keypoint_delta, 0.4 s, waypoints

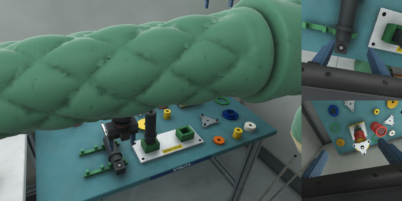R 294 179 1020, 0 100 0, -95 0 -31, 110. L -100 619 620, -6 99 13, 91 0 40, 72. Camera 744, 1 55 83, 100 -2 0

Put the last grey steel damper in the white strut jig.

R500500500 L454505558529500432529500432
